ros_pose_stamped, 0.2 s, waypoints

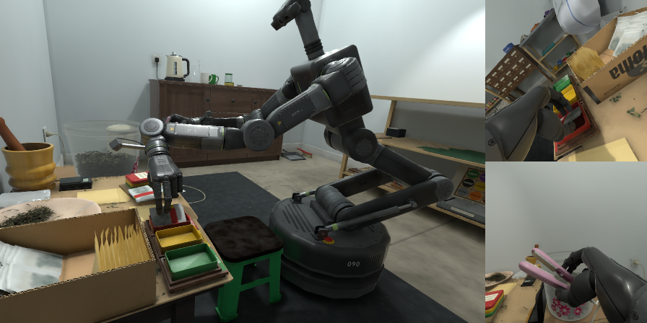R 751 -178 162, 47 74 -47, 78 -11 61, 36, tips 15 20 124, 24 72 125, 6 70 125, -10 41 61, -22 40 56. L 665 407 63, -11 21 -97, 39 -89 -24, 19, tips 15 -30 124, 24 -64 125, 6 -64 125, -10 -40 66, -21 -40 59. Base. Camera 538 1031 379, -11 -95 -28, -99 9 8
right_pose: {position: {x: 0.7513, y: -0.1780, z: 0.1617}, orientation: {x: -0.542, y: -0.666, z: -0.509, w: 0.062}}
right_gripper: {position: 0.0355}
right_thumb: {thumb_x: 0.0154, thumb_y: 0.0203, thumb_z: 0.1244}
right_index: {index_x: 0.0237, index_y: 0.0718, index_z: 0.1255}
right_middle: {middle_x: 0.0059, middle_y: 0.0700, middle_z: 0.1254}
right_ring: {ring_x: -0.0101, ring_y: 0.0414, ring_z: 0.0608}
right_little: {little_x: -0.0216, little_y: 0.0403, little_z: 0.0556}
left_pose: {position: {x: 0.6648, y: 0.4070, z: 0.0627}, orientation: {x: -0.971, y: -0.206, z: 0.034, w: 0.114}}
left_gripper: {position: 0.0194}
left_thumb: {thumb_x: 0.0152, thumb_y: -0.0299, thumb_z: 0.1242}
left_index: {index_x: 0.0240, index_y: -0.0644, index_z: 0.1249}
left_middle: {middle_x: 0.0059, middle_y: -0.0642, middle_z: 0.1251}
left_ring: {ring_x: -0.0102, ring_y: -0.0404, ring_z: 0.0658}
left_little: {little_x: -0.0215, little_y: -0.0395, little_z: 0.0590}
base: {forward: 0.0000, left: 0.0000, turn_left: 0.000}

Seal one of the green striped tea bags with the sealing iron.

right_pose: {position: {x: 0.7513, y: -0.1781, z: 0.1620}, orientation: {x: -0.542, y: -0.666, z: -0.509, w: 0.062}}
right_gripper: {position: 0.0210}
right_thumb: {thumb_x: 0.0153, thumb_y: 0.0245, thumb_z: 0.1239}
right_index: {index_x: 0.0237, index_y: 0.0707, index_z: 0.1252}
right_middle: {middle_x: 0.0058, middle_y: 0.0681, middle_z: 0.1249}
right_ring: {ring_x: -0.0101, ring_y: 0.0410, ring_z: 0.0613}
right_little: {little_x: -0.0213, little_y: 0.0403, little_z: 0.0557}
left_pose: {position: {x: 0.6653, y: 0.4061, z: 0.0783}, orientation: {x: -0.971, y: -0.206, z: 0.034, w: 0.114}}
left_gripper: {position: 0.0203}
left_thumb: {thumb_x: 0.0151, thumb_y: -0.0299, thumb_z: 0.1243}
left_index: {index_x: 0.0238, index_y: -0.0640, index_z: 0.1252}
left_middle: {middle_x: 0.0060, middle_y: -0.0649, middle_z: 0.1251}
left_ring: {ring_x: -0.0103, ring_y: -0.0406, ring_z: 0.0656}
left_little: {little_x: -0.0215, little_y: -0.0386, little_z: 0.0599}
